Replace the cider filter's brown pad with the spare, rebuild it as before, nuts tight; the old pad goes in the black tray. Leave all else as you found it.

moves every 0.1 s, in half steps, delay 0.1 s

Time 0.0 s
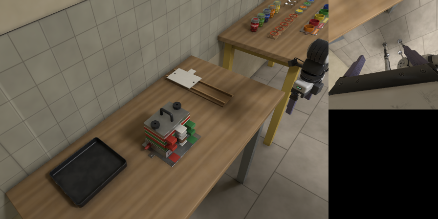C544 R617668417500600500580500560110e682654461

hold
R500498500
R500492500e500492500
R500482500e500480500
R500472500e500470500
R500464500e500464500
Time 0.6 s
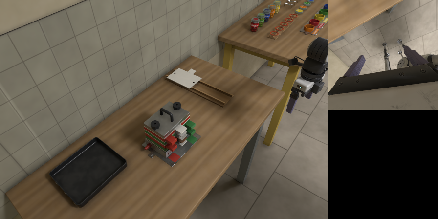C544 R617666417500600500580500560110e682652461

R500456500e500458500
R500448500e498454499
R500448500e498454499
R500454500e500456498
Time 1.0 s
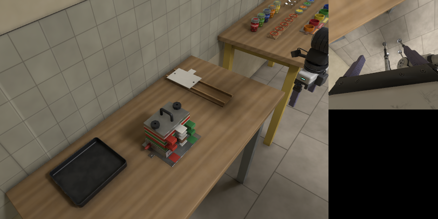C544 R617656417500600500580500560110e682643461

R500458500e500458500
R500458500e500458500
R500458500e500458500
R500460500e500458500
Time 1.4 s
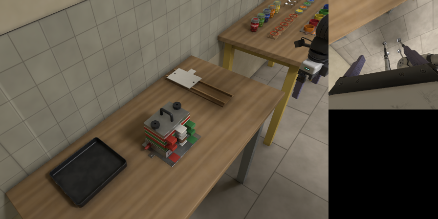C544 R617647417500600500580500560110e682634461

R500458500e500458500
R500458500e500458500
R500460500e500458500
R500458500e500458500
